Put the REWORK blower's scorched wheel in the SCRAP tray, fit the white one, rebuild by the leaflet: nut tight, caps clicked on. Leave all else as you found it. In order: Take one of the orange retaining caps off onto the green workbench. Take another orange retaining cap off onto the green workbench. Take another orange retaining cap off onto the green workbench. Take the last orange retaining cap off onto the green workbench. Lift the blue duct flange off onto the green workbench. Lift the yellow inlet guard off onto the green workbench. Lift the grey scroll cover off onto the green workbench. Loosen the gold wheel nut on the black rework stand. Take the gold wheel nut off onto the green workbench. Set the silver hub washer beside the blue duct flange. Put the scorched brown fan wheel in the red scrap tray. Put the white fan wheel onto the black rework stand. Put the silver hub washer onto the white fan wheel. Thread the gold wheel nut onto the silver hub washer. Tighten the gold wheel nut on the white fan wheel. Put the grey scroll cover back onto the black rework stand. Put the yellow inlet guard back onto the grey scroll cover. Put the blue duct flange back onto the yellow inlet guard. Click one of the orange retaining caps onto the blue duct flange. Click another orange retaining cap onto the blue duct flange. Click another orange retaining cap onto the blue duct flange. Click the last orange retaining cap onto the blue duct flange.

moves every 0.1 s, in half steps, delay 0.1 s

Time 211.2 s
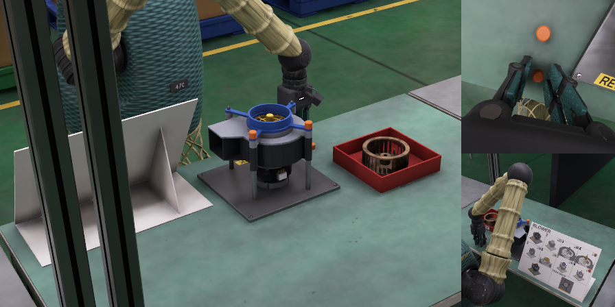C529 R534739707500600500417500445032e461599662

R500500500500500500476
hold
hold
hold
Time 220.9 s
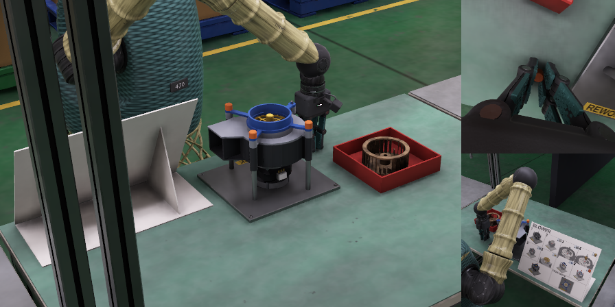C529 R545737696500600500416500445013e460604655

R495416495e452470494
R492398487e442464492
R489394482e438466493
R483394473e431468490
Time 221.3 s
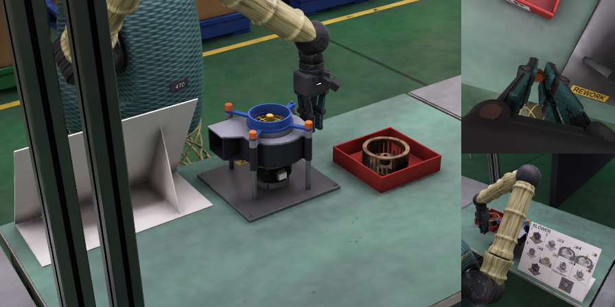C529 R544718694500600500417500445013e448596654

R475400464e427472487
R467404453e422476482
R462414444e419482478
R459424440e423488477
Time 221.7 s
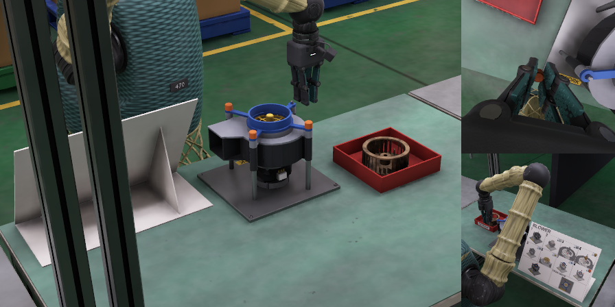C529 R537696686501600500417501445013e431591650

R461436442e430492482
R470460457e451498486
R481482473e472500491
R492496487e491500496
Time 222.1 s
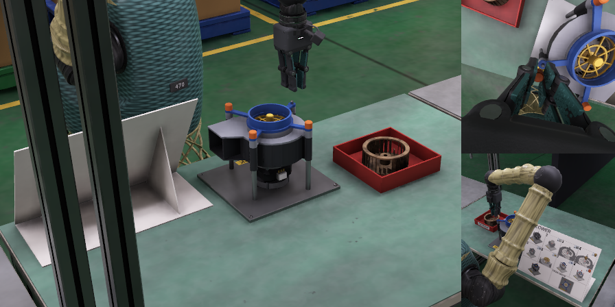C529 R530685676501600501417501445013e420590647

R499500496
hold
hold
R502514502
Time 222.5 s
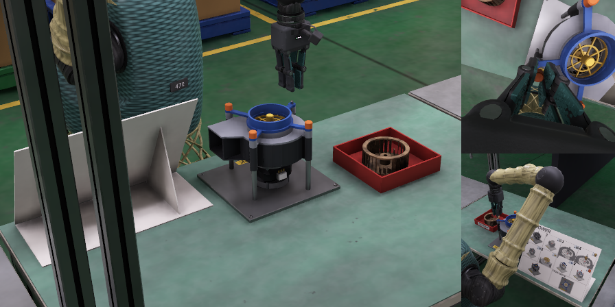C529 R529685674500600500417500445013e419590646

R503528504
R503536504
R502536502e513510494
R500532502e511512492
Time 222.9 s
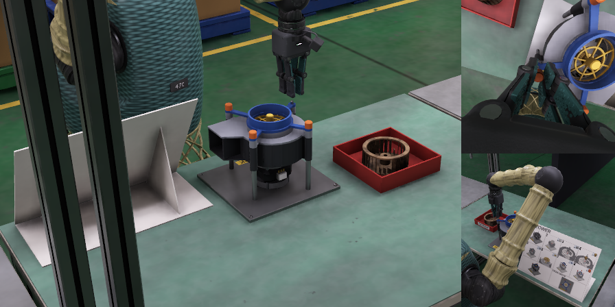C529 R530690674500600500417500445013e421591646

R500526500e507508495
R500522500e508506497
R500518502e508504497
R498510500e504502497
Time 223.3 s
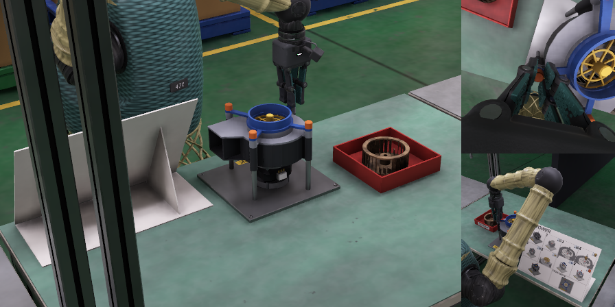C529 R530695674500600500417500445013e423593645

R500504500e500502498
R500498500e498502500
R500494500e496498503
R498492500e496498501
